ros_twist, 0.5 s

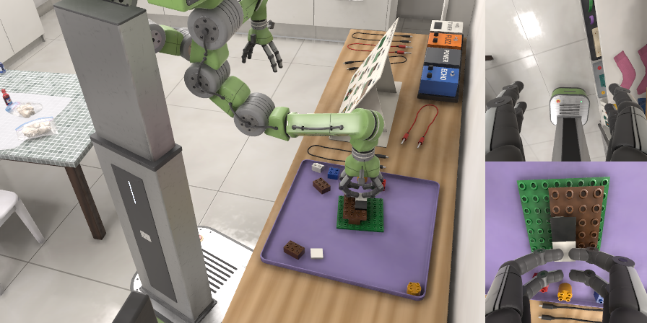R 189 -575 39, 4 0 -100, -44 90 -2, 6, tips 18 -11 128, 18 11 128, -18 11 130, -18 -12 130. L 580 53 107, 0 0 -100, 0 -100 0, 126, tips 18 74 147, 18 -74 147, -18 -74 147, -18 74 147. Base. Camera -808 -1023 1068, 58 51 -64, 61 -79 -9

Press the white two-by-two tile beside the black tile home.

right_twist: {linear: {x: 0.000, y: 0.003, z: -0.015}, angular: {x: 0.00, y: 0.00, z: 0.00}}
right_gripper: {position: 0.004}
right_thumb: {thumb_x: -0.001, thumb_y: 0.006, thumb_z: -0.006}
right_index: {index_x: 0.000, index_y: -0.008, index_z: -0.005}
right_middle: {middle_x: 0.000, middle_y: -0.013, middle_z: -0.006}
right_ring: {ring_x: 0.000, ring_y: 0.015, ring_z: -0.006}
left_twist: {linear: {x: 0.000, y: 0.001, z: 0.000}, angular: {x: 0.00, y: 0.00, z: 0.00}}
left_gripper: {position: 0.126}
left_thumb: {thumb_x: 0.000, thumb_y: 0.000, thumb_z: 0.000}
left_index: {index_x: 0.000, index_y: 0.000, index_z: 0.000}
left_middle: {middle_x: 0.000, middle_y: 0.000, middle_z: 0.000}
left_ring: {ring_x: 0.000, ring_y: 0.000, ring_z: 0.000}
cmd_vel: {linear: {x: 0.000, y: 0.000}, angular: {z: 0.000}}
